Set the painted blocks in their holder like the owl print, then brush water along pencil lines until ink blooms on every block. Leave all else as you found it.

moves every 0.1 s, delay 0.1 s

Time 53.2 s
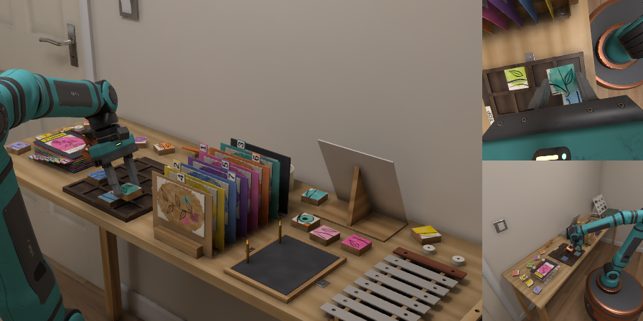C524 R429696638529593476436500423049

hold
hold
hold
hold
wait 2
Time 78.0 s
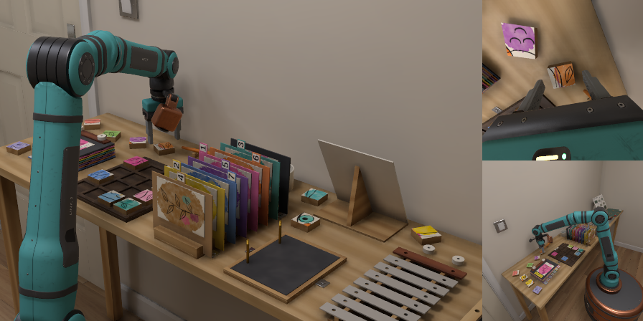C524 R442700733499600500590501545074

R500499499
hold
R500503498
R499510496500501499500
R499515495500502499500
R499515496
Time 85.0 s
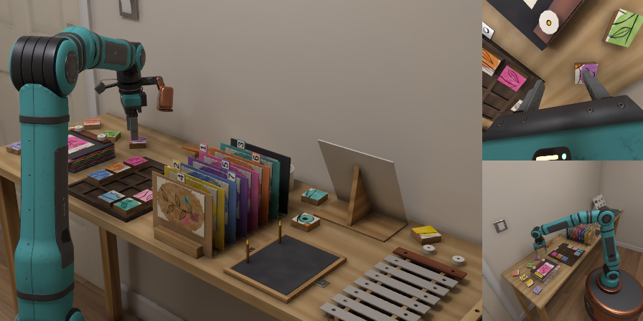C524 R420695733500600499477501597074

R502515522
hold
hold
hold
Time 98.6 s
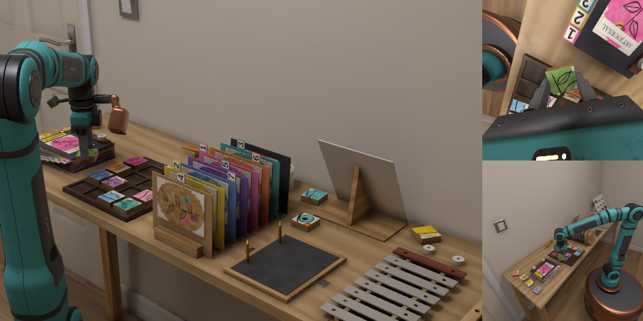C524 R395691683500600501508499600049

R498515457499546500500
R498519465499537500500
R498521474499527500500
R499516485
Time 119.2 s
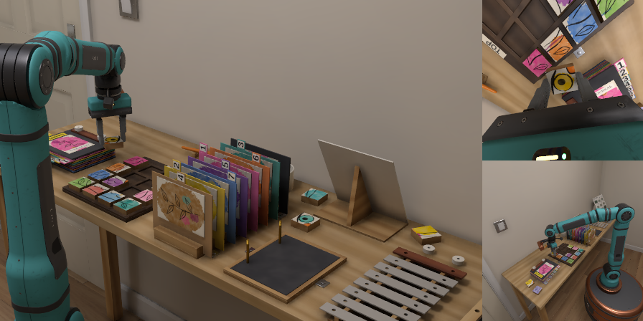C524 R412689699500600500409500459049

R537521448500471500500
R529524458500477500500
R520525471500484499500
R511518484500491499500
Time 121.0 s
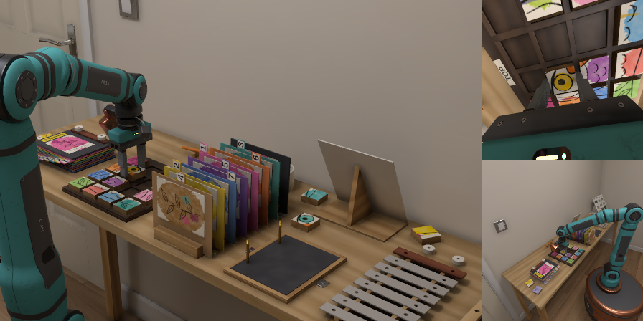C524 R426701679500600500433500426049

R500507499
R500504499500499500510
R499501499500499500505
hold
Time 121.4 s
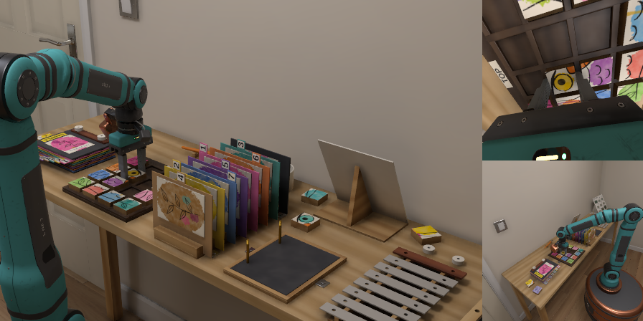C524 R427704679500600500433500426052

hold
R500499499
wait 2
R500492499
R499484500
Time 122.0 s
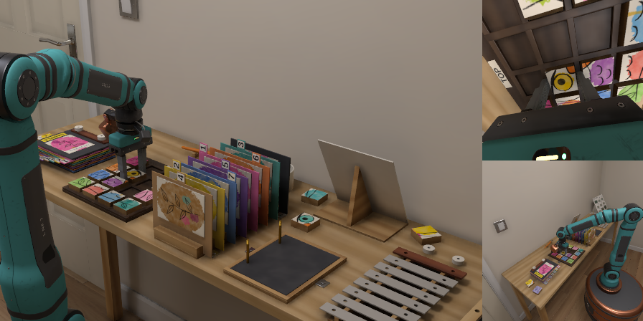C524 R426704679500600500433500425054

R492476503
R482473509
R464474520500499500500
R447478531500498500520
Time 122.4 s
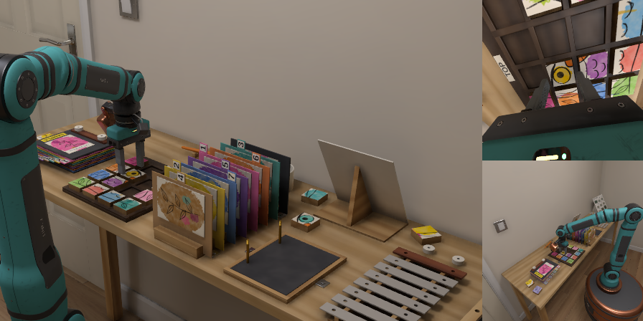C524 R424698680500600500433500425054

R433483539500497500500
R426488542500497501500
R423491544501497501500
R422492545501496501500
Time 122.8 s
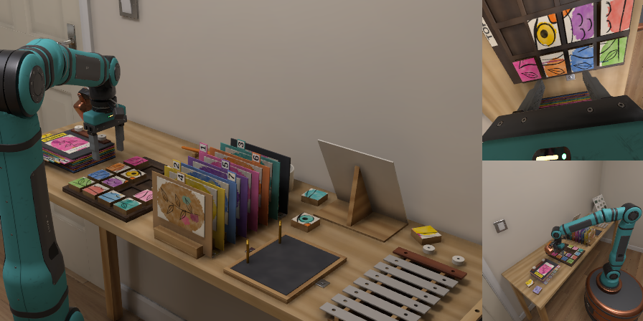C524 R406692691501600500435500424074

R421494545501496501500
R421495545500496501500
R421497545500496501500
R421498545501496500500
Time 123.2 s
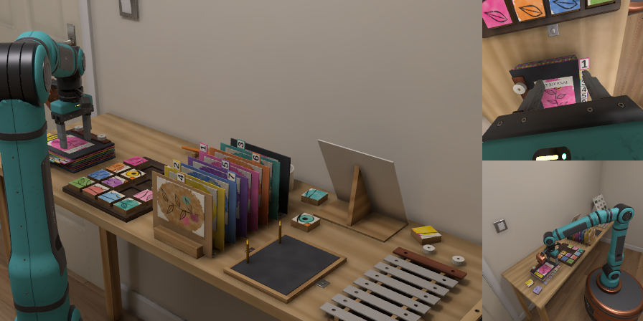C524 R381690706501600500439500421074

R421502545501496500500
R422506544501497501500
R424513543500497501500
R429519541
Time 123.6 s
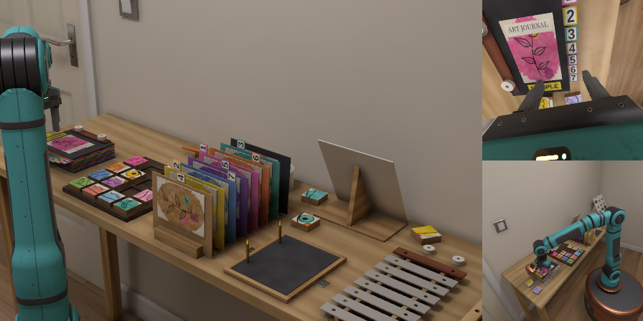C524 R355690721501600500442501418074

R443524533500498501500
R460525523
R478518512
R490510505
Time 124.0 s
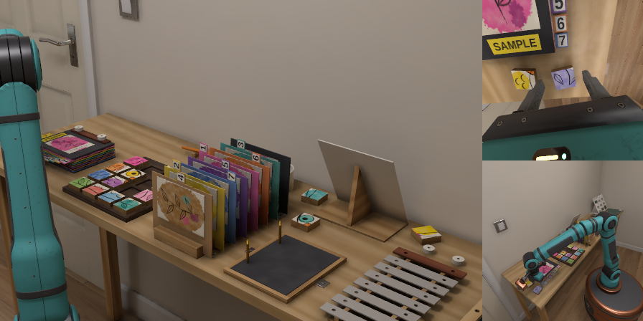C524 R335697732501600500444500417074

hold
hold
hold
hold
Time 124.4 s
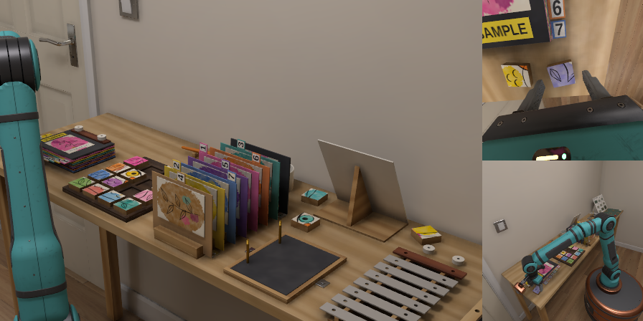C524 R333700734500600500444500417074

R501506499500499500500
R502513500
R502516500
R501514500
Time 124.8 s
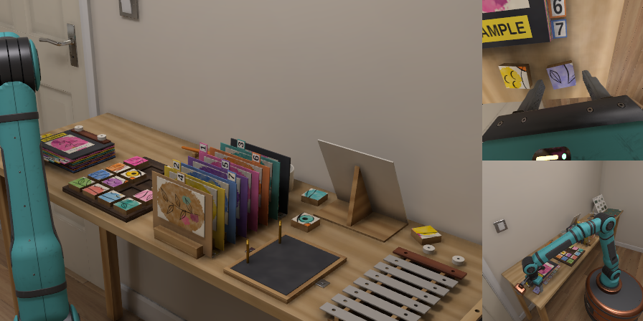C524 R333703734500600500445500417074

hold
R500503499500499501460
R500500498500499501460
R501499498500500500460
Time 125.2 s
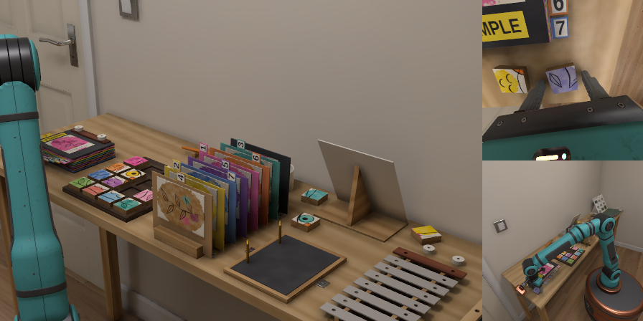C524 R333706734500600500445500416059

R500499499500500500460
R500499499500500500490
R500499499500500500490
R500499499500500500490
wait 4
R504485497500502500500
R508471495500504500500
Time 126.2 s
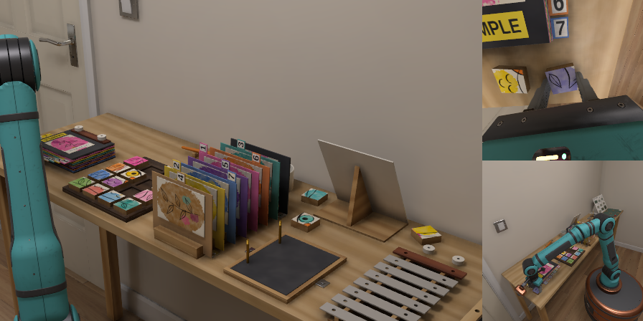C524 R333706734500600500445500416049

R516461490500508500500
R523460486500511500500
R526468485500512500500
R526476486500511500500
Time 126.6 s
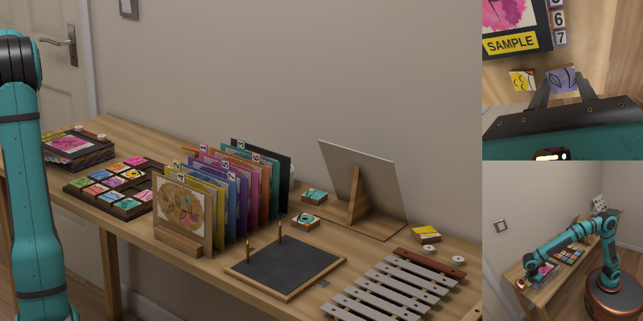C524 R337697732500600500439499420049

R524483487500511499500
R525486486500511499500
R529487483500513499500
R536487480500515500500
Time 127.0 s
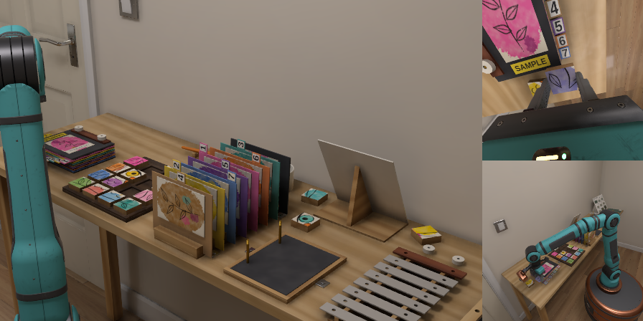C524 R345690728500600500430500429049

R546488474500519500500
R557490470500523500500
R565494465500526500500
R569498463500527500500
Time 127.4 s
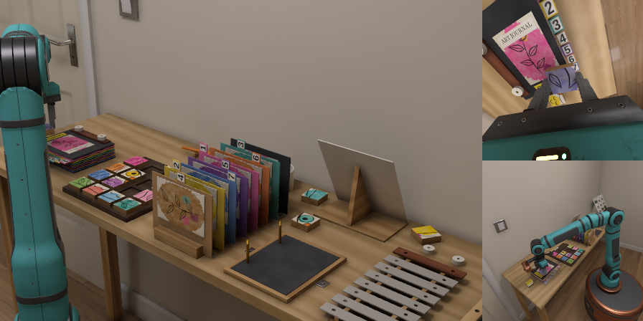C524 R359687721500600499417499444049

R570503462500527499500
R571506462500526499500
R571508462500526499500
R572509462500526499500
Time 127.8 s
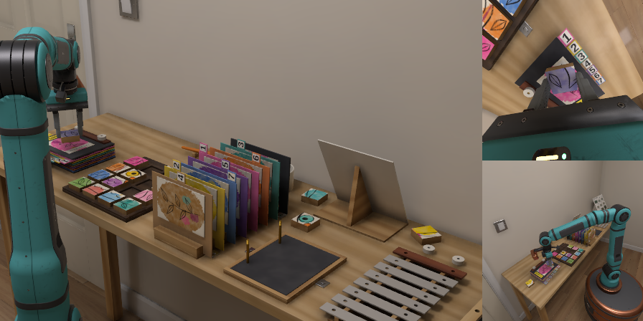C524 R381687709499600500404499472049

R572509462500526499500
R572508463500526499500
R572507463500526499500
R572506463499527499500
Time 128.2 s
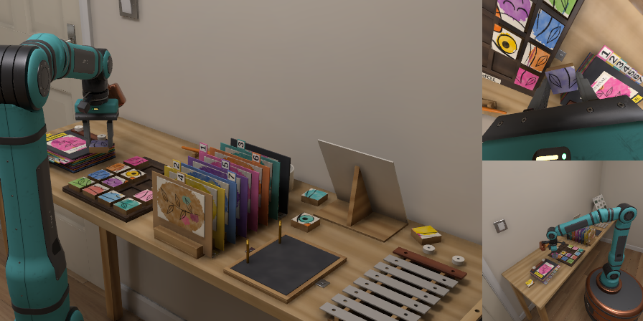C524 R404690697499600500400499501049

R572506463499527499500
R572505463500527499500
R572505463500527499500
R572505463500526499500
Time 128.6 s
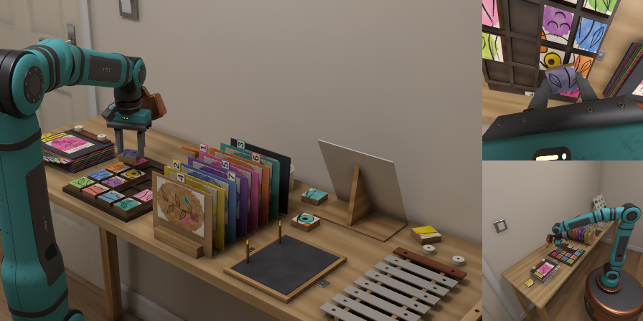C524 R427693686499600500405499531049

R571508465499526499500
R567512467499524499500
R554516473499520499500
R538518480500514498500
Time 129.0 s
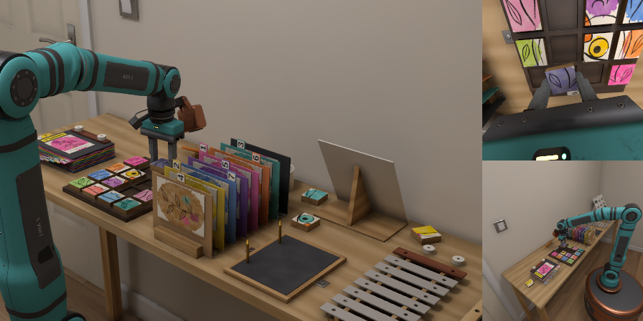C524 R450695674499600500418499557049

R522514489
R510508495500503499500
hold
hold
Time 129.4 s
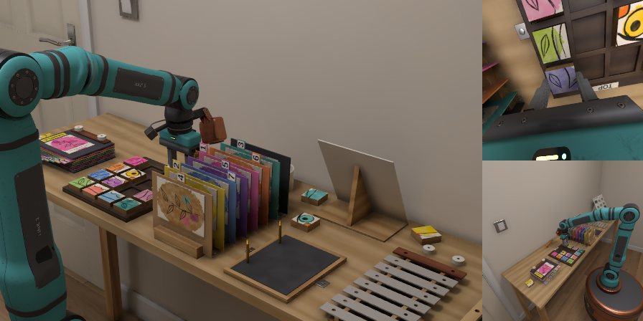C524 R460700669500600500425500567049

hold
R499501499
R499504499
R499507499
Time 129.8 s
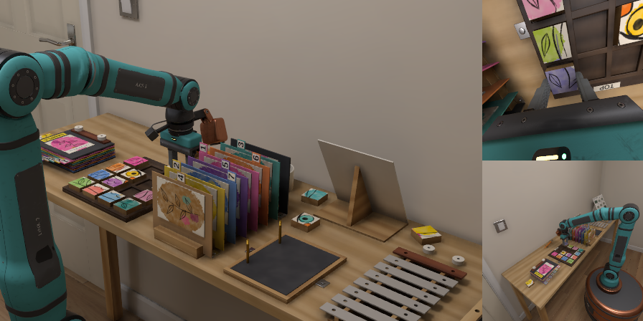C524 R460701669500600500426500567049

R500508500
R500506500
R500504500500500500511
R499501499
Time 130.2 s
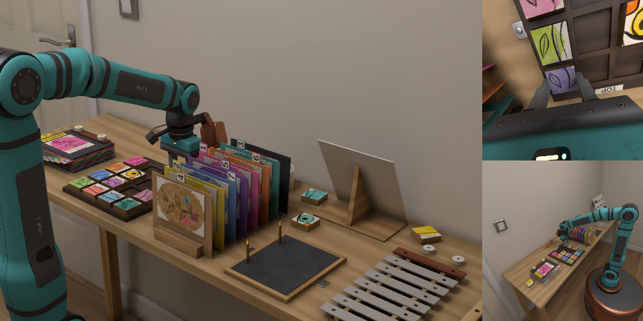C524 R460704669500600500426500567049

hold
hold
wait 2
R500492499
R499485500
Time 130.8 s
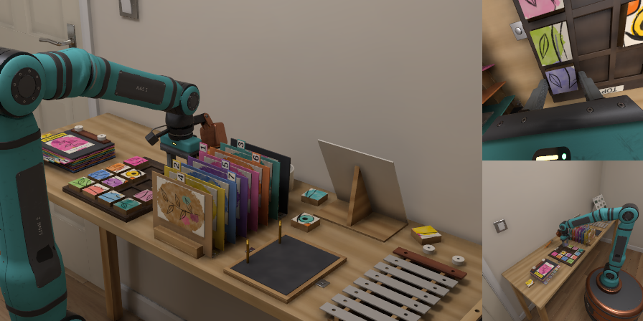C524 R460704669500600500426500567060

R493478504500498499500
R484477510500495499500
R468479519500489499500
R454483528500484500514
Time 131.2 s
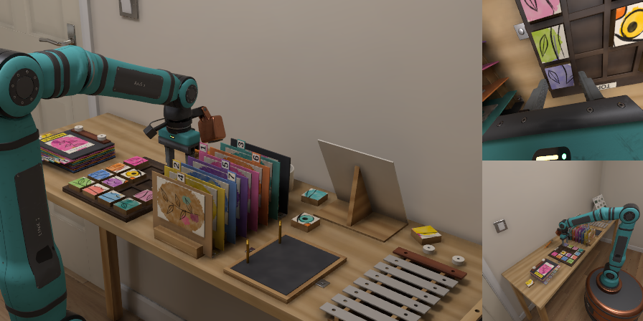C524 R458699671500600500424500565060

R443487536500480500500
R437490540500478500500
R434493541500478500500
R434493542500477500500
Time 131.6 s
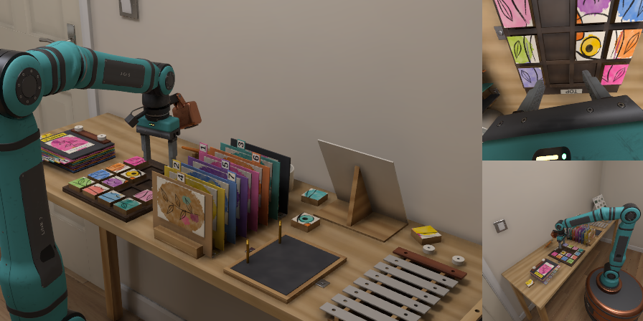C524 R442694681501600500413501549074

R434493543500477500500
R435493543500477500500
R435491544500477500500
R435491543500477501500
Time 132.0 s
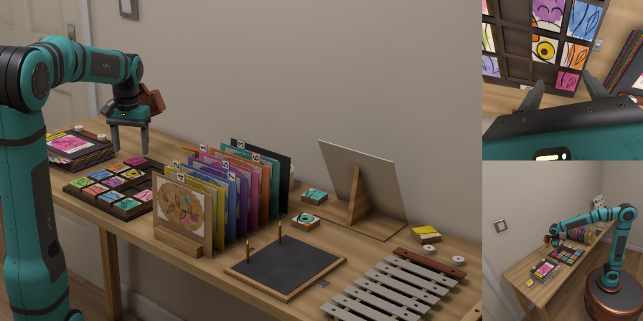C524 R421692695502600500403502525074

R434490543501477501500
R434489543501477501500
R435489543501477500500
R435490544501477500500
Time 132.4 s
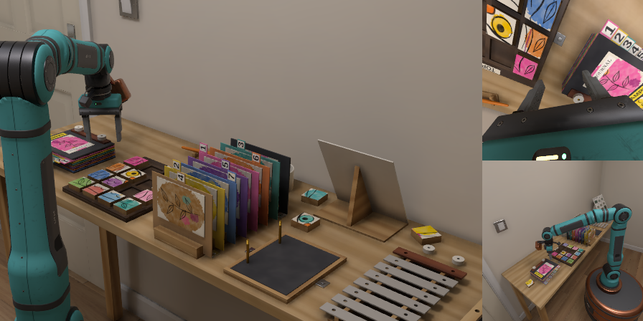C524 R400689709502600500400502500074

R436492544501477500500
R436494545500477500500
R438498546500477501500
R441502546500477501500
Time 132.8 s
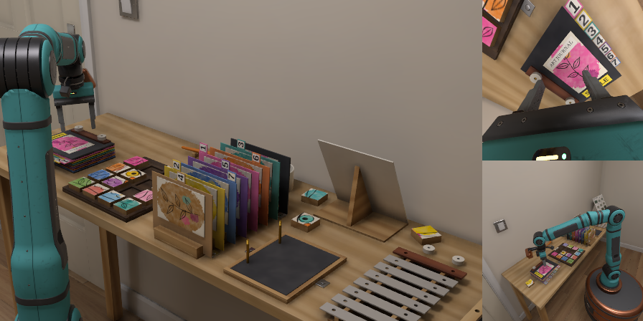C524 R380686724503600501403503474074

R446508545500478502500
R452512542500479502500
R458519540499481502500
R463525536499483502500
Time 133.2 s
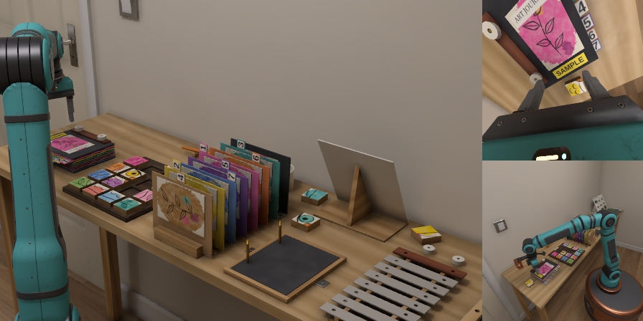C524 R362688739502600501413502451074

R471529528499487501500
R480529520500490501500
R489521510
hold
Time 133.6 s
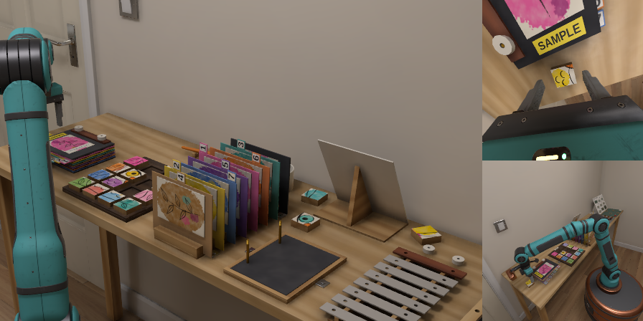C524 R351697749501600500422501437074

hold
hold
hold
R500506499
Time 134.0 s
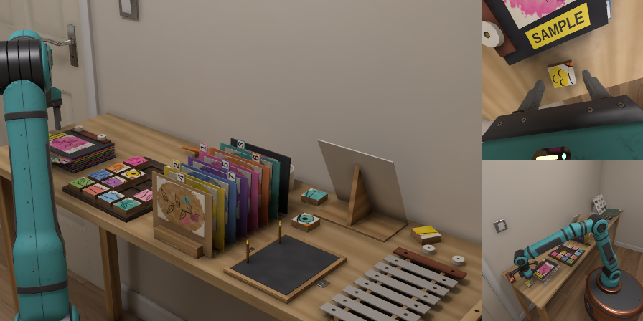C524 R350700750500600500424500435074

R500513500500499501500
R500516500
R501513499
R501507499
